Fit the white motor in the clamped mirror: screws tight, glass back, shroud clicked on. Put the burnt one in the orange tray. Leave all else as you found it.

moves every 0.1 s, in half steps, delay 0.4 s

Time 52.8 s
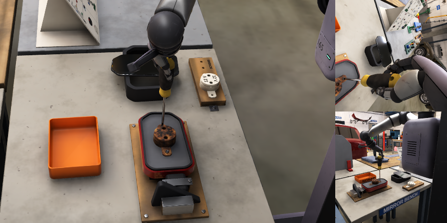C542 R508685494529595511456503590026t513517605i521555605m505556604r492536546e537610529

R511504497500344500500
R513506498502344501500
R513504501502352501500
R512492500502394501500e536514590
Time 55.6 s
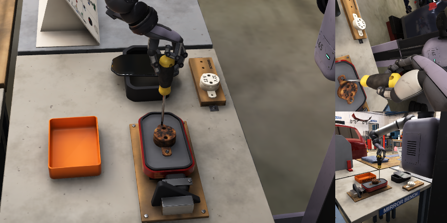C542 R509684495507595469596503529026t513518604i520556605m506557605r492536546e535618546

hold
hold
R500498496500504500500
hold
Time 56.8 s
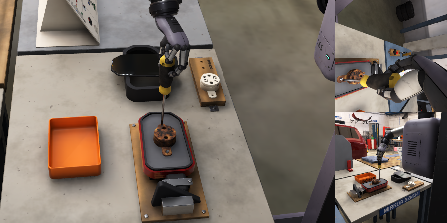C542 R509684494475595480567502426026t513518604i520556605m506557605r492536546e547619573

R493506500501348498500
R494506499501346498500
R494506499501346498500
R493506496501344498500
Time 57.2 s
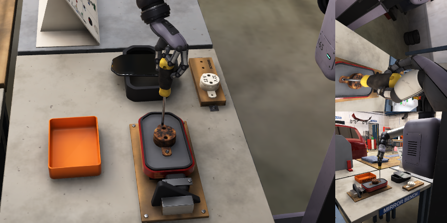C542 R509685495486595472592502461026t513518604i520556605m506557605r492536546e541623567

R493506493503344499500e493478390
R495506490503344499500e513438391
R495504492503346499500e528418405
R497504493503346499500e531426439
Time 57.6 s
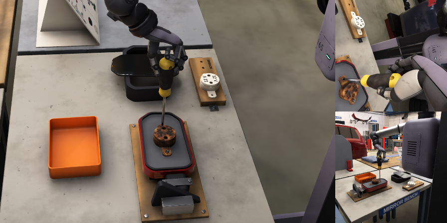C542 R509685495512595471589502546026t513518604i520556605m506557605r492536546e533626548

R499506494503346499500
R500506493502344501500
R502506492502344501500
R504504490500344500500
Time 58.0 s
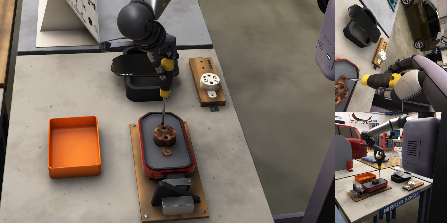C542 R508685494530595492520502598026t513518604i520556605m506557605r492536546e533618530

R507504493501344498500
R509506494501344498500t503527491m499487495
R510506495501344498500
R511506497500344500500
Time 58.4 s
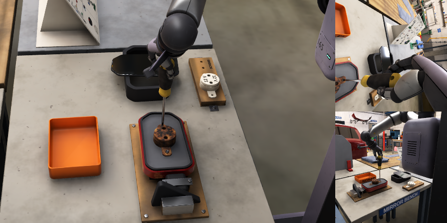C542 R508685494524595519437501578026t512518604i520556605m506557605r492536546e538609528

R513506498500344500500
R513506501500344500500
R513498501500370500500
R509488501500418500500
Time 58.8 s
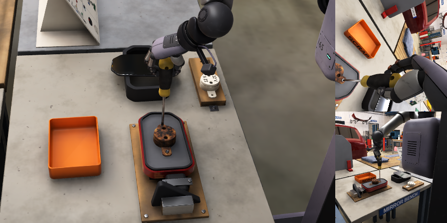C542 R507685493501595531400501500026t512518604i520556605m505557605r492536546e542602541

R503482499500488500500
R496484495500562500500e488484455
R494490494500616500500
R494496494499644502500
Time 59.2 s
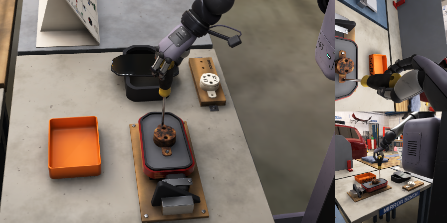C542 R509685494478595522432501427026t512518604i520556605m505557605r492536546e549603561

R493496496501652503500
R494498499501652503500
R496498502502652501500
R498498503502652501500
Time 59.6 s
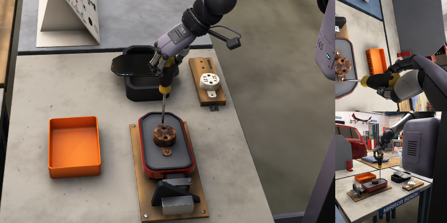C542 R508683494488595528411502454026t513518604i520556605m505557605r492536546e549601558

R499498506502652501500
R500498507502652501500
R500498507500652500500
R503498507500652500500
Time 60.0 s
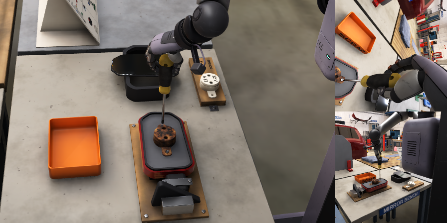C542 R507683494513595528408501539026t513518604i520556605m505557605r492536546e543600537

R505498508500652500500
R505498508500652500500
R507498507500652500500
R509498505500654500500
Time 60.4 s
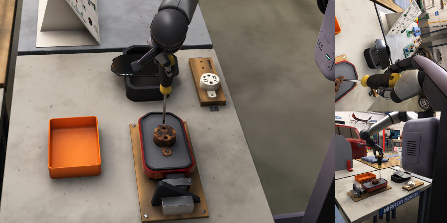C542 R508683494530595507472501596026t513518604i520556605m505557605r492536546e539607526

R510498504500654500500e495520600
R512498500501654498500e500538634
R512498500499652497500e513552658
R510496499501654498500e530552662
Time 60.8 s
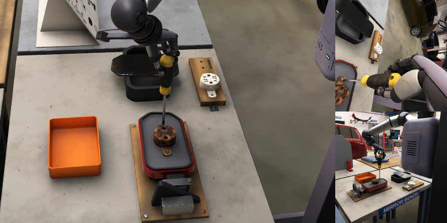C542 R508683495524595481557502582026t513518604i520556605m505557605r492536546e535614529

R509496496500654500500e549532650
R510494492500654500500
R510494492497626501500
R507494493497580501500
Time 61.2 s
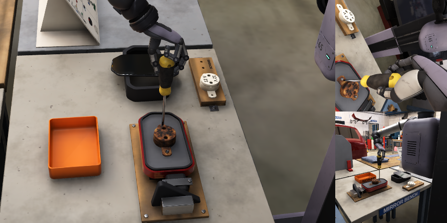C542 R509684495501595469600501508026t513518604i520556605m505557605r492536546e535619548

R506496494
hold
hold
hold
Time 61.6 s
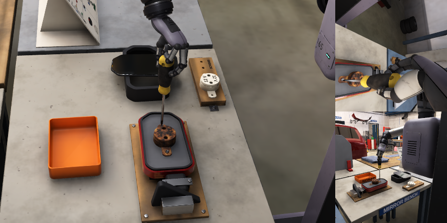C542 R509683494478595478574501432026t513518604i520556605m505557605r492536546e544622570

R500510500500498500500
R500520500500490500500
R499520502503450499500
R498512503503404499500
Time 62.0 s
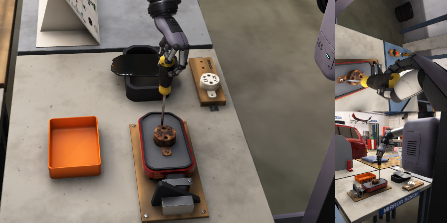C542 R509683494477595480567501426026t513518604i520556605m505557605r492536546e546621573

R493512503503366499500
R490512501501350498500
R491510499501344498500
R492510498501344498500
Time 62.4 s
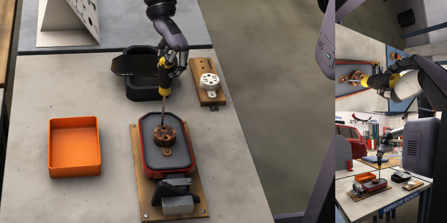C542 R509685494479595477577502436026t512518604i520556605m505557605r492536546e545622572

R493510496501344498500
R493510493503346499500e488486387
R494510491503344499500e505450388
R494510491503344499500e521428398
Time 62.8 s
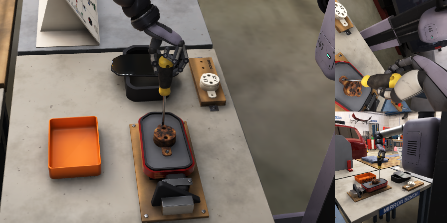C542 R508685495502595469599502515026t512518604i520556605m505557604r492536546e535625555

R496510491503344499500i499488496m499488496e534416415
R497508493503346499500e534426448
R500504493502344501500e532434482
R501504494502344501500
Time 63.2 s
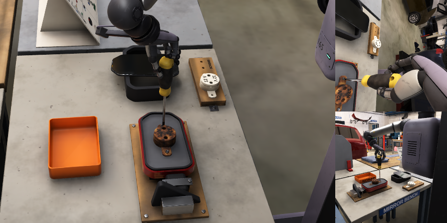C542 R508685495525595483551502586026t512517604i519555605m505556604r492536546e532623537

R504504490502344501500
R505504491500344500500
R508504491501344498500
R510504495501344498500
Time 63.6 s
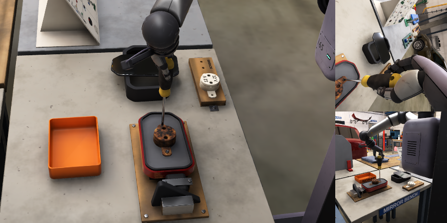C542 R507685494529595509466501594026t512518604i520556605m504556604r492536546e537611526

R512506496502344501500
R514506497500344500500
R514506499500344500500
R513504501500352500500
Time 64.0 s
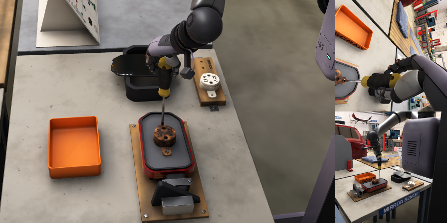C542 R507685494511595528405501533026t512518604i520556605m504557605r492536546e541602534

R509494501499394502500
R506484499499448502500
R500482496500526500500
R495484492500590500500
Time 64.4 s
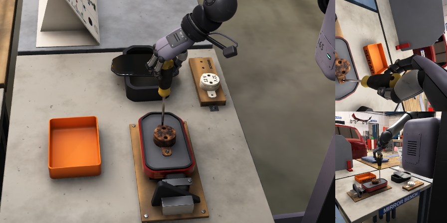C542 R508685493486595526415502447026t512518604i520556605m504557605r492536546e547600553

R494492494500632500500e468480388
R493498496502648501500e465490370
R493498500502654501500
R494498501502654501500
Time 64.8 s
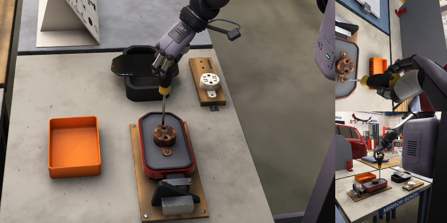C542 R508683494480596522429501430026t512518604i520556605m504557605r492536546e552600562

R496498502502654501500
R498498503502652501500
R499498506502652501500
R500498507502652501500
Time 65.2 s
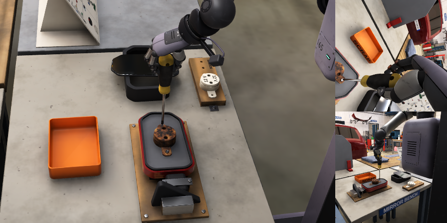C542 R507683494504595530400502507026t512518604i520556605m504557605r492536546e546598543

R502498508500652500500
R505498508500652500500
R506498509500652500500
R507498507500652500500
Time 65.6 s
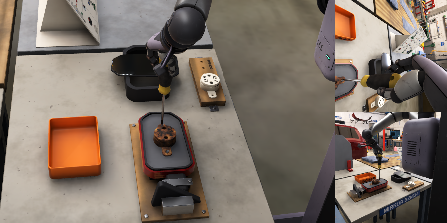C542 R507683494525595516443501582026t512518604i520556605m504557605r492536546e541603528

R509498505500652500500
R510498504501652498500e489522583
R511498502501654498500e494532621
R512498500499654497500e503548652
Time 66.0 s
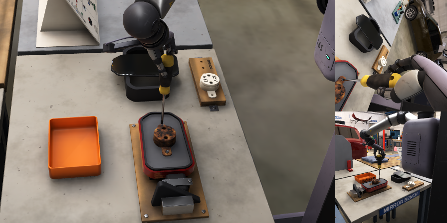C542 R508683495528595490527502596026t512518604i520556605m504557605r492536546e537611526

R512498500500654500500e519554664
R510496499500654500500e540536656
R509494496500654500500e556526642
R510494492498646499500
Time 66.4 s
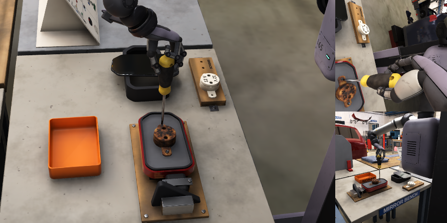C542 R508683494511595472592502540026t512518604i520556605m504557605r492536546e535615538

R508494491498604499500
hold
R503496495498520499500
hold
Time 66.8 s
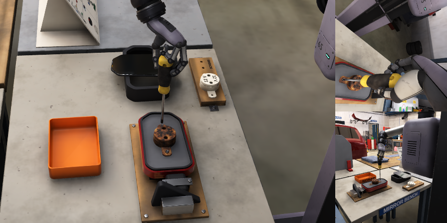C542 R509684495485596475589502454026t512518604i520556605m504557605r492536546e540622564

R501498498499500502500
hold
hold
R503510499
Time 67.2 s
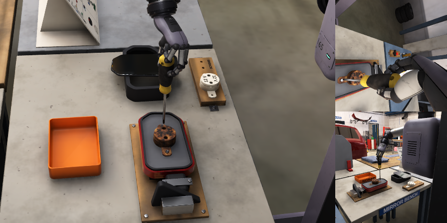C542 R509683494478595480567501426026t512518604i520556605m504557605r492536546e546622573

R503520499498492503500
R501520503498450503500
R497512505499402502500
R495506504502366501500
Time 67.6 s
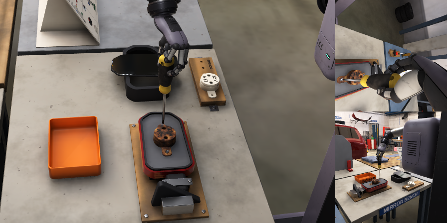C542 R509683494477595480568501426026t512518604i520556605m504557605r492536546e546622573

R493506500501350498500
R492504498501346498500
R492504498501344498500
R493504496503346499500
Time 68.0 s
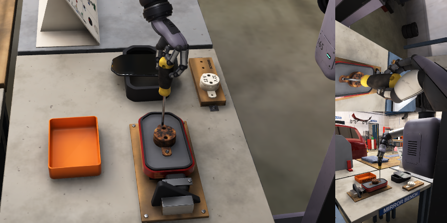C542 R509685495483595473588502452026t512518604i520556605m504557605r492536546e543624570

R493504493503346499500e487478379
R495504490503346499500e506442379
R495504490503344499500e524418388
R496504491503344499500e532420414
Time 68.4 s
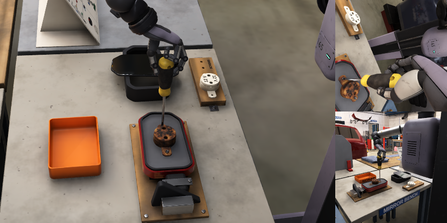C542 R508685495510595469593502537026t512518604i520556605m504556605r492536546e533627551

R498504492503344499500e530432451
R500504493503344499500
R501504491502344501500t502527491i498487496
R504504490502344501500
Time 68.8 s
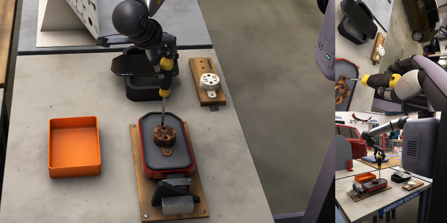C542 R508685494530595488531502595026t512518604i520556605m504556605r492536546e533620532

R506504490502344501500
R510504492502344501500
R511504493500344500500
R514504497501344498500
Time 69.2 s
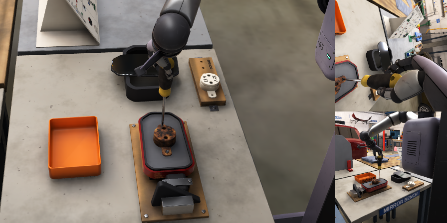C542 R507685494527595516446501584026t512518604i520556605m504557605r492536546e537609527

R515504498501346498500
R516504501501344498500
R515502502500352500500
R511492502499394502500
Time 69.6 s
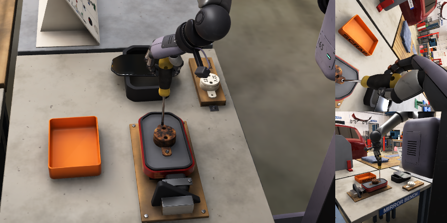C542 R507685493504595531401500510026t511518604i520556605m504557605r492536546e542602537

R507482500499450502500
R500482496500528500500
R495486492500590500500e479480424
R493494493500632500500e466482383
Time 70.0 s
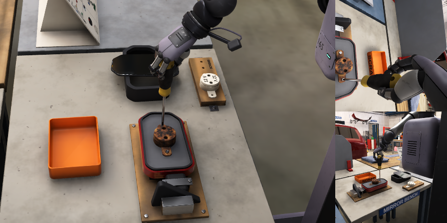C542 R508685493479595524427501431026t511518604i520556605m504557605r492536546e548601558

R490496494502648501500e464490368
R491498499502652501500t504527491i498486496m501487495
R493498500502654501500
R496498502501654503500
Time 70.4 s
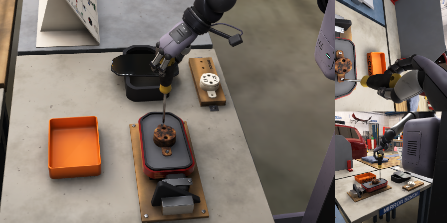C542 R508683493483595527417501444026t511518604i520556605m504557605r492536546e550599559

R498498503501652503500
R499498506500652500500
R499498509500652500500
R501498510500652500500
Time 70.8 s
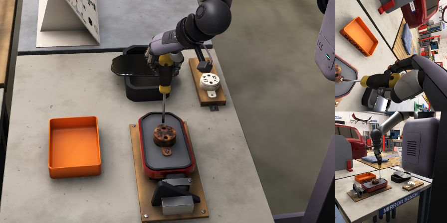C542 R507683494511595530404502529026t512518604i520556605m506557605r492536546e544599538

R504498509500652500500
R505498508500652500500
R506498509500652500500
R507498507500652500500
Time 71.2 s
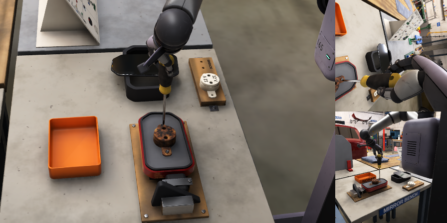C542 R507683494530595511462501592026t512518604i520556605m506557605r492536546e539606526

R510498506500652500500e493514585
R511498505500654500500e499522619
R512498503499654497500e508540651
R513498501499654497500e521558668
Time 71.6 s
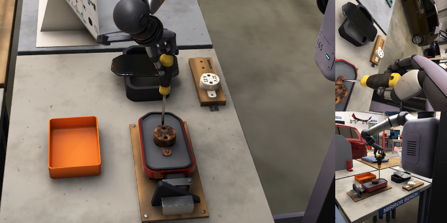C542 R508683495527595484547502588026t512518604i520556605m506557605r492536546e535613528

R513496498498654499500e540544661
R510494495500654500500
R511494490499646502500
R511494490497604501500
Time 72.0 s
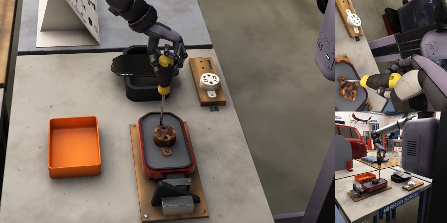C542 R508683495504595469598502519026t512518604i520556605m506557605r492536546e535617545

hold
hold
hold
R501498498500500500500
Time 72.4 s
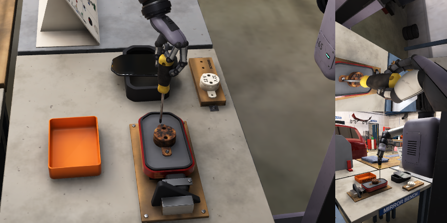C542 R509683495479595477578502437026t512518604i520556605m506557605r492536546e543621569

hold
Rt504527491
R501504498
R501516498499500497500
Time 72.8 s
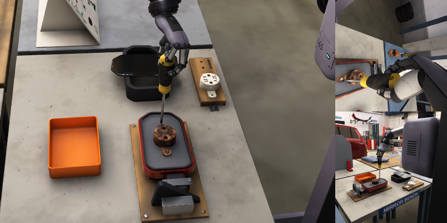C542 R509683494476595479568501427026t512518604i520556605m506557605r492536546e547620573

R498522499500474496500
R497516501500426496500
R494506501501382498500
R494506501500356500500
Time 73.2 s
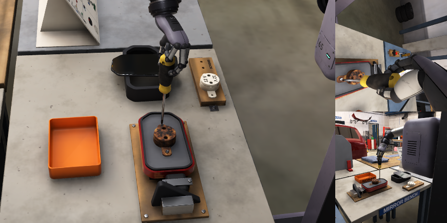C542 R509683494476595479568501427026t513518604i520556605m506557605r492536546e547620574

R494506499500348500500
R492506498501346498500
R492504498501346498500
R493504496501346498500
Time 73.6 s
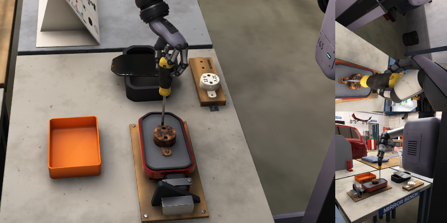C542 R509685495488595472592500461026t513518604i520556605m506557605r492536546e541623567

R494504491503346499500e497468383
R495504490503344499500e516434386
R495504490504344500500e532414398
R498504492503344499500e537418429
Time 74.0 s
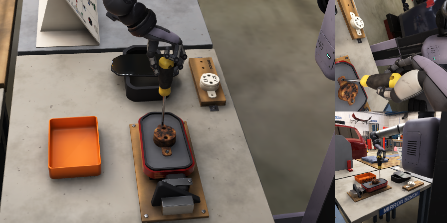C542 R508685495514595472589501546026t513518604i520556605m506557605r492536546e532626547

R500504493503346499500
R501504494503344499500
R502504492502344501500
R505504491500344500500
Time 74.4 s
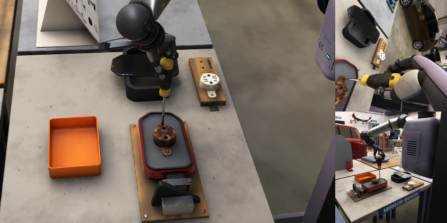C542 R508685494530595494520500598026t513518604i520556605m506557605r492536546e533618529

R508504491500344500500
R509504494500344500500
R510504495500344500500
R511504497501344498500
